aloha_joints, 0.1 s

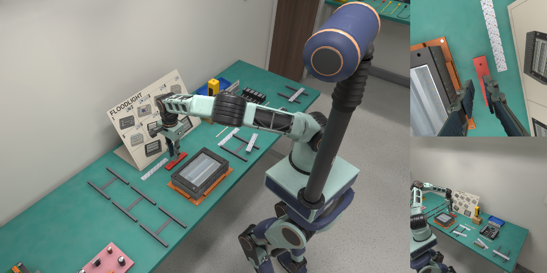R joints -69 60 -56 90 56 62 77, 486 304 73, -2 0 -100, 98 18 -2, 20. Torso joints 368. Base. Camera -361 816 1112, 56 -46 -69, -64 -77 -1
[-1.203, 1.055, -0.984, 1.568, 0.973, 1.086, 1.340, 0.15, 0.368, 0.000, 0.000, 0.000]

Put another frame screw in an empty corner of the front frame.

[-1.163, 1.097, -0.949, 1.542, 1.000, 1.048, 1.323, 0.15, 0.368, 0.000, 0.000, 0.000]
